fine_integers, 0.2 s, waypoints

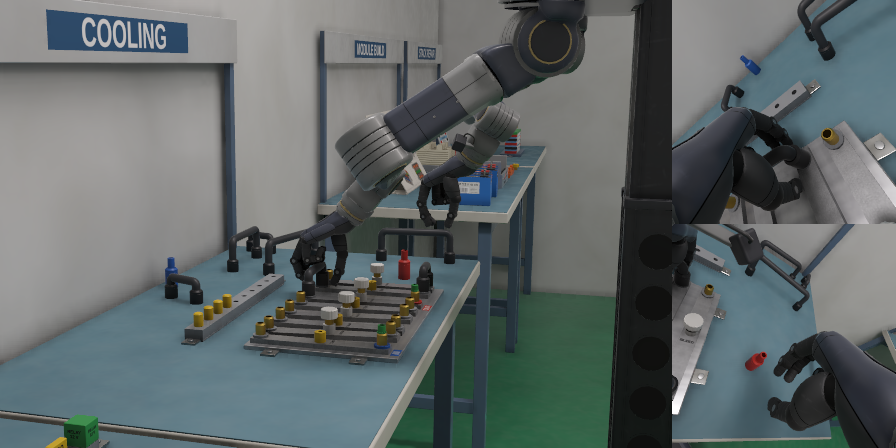R 283 -162 127, 1 0 -100, 94 -34 1, 26, tips 15 27 124, 24 67 126, 6 68 125, -10 40 66, -21 40 59. L 479 19 37, 3 2 -100, -100 0 -3, 38, tips 15 -21 124, 24 -73 126, 6 -73 125, -10 -40 59, -22 -40 58. Base. Camera -1 1626 440, 27 -95 -18, -96 -27 0
28337,-16166,12690,25708,17941,42,2564,1462,2681,12424,2381,6721,12574,612,6769,12514,-984,3998,6580,-2119,3954,5909,47931,1886,3654,-21938,22000,-83,3779,1508,-2059,12434,2400,-7336,12577,624,-7339,12541,-950,-3967,5877,-2181,-3980,5790,0,0,0

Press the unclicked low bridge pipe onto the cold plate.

28536,-16165,12688,25719,17950,21,2568,1474,2678,12426,2379,6727,12573,609,6762,12517,-986,3996,6536,-2180,3962,5864,47677,1931,3679,-22137,22196,-39,3807,1522,-2068,12436,2397,-7343,12575,620,-7347,12537,-1050,-3967,6777,-2176,-3986,5858,2,-8,-7
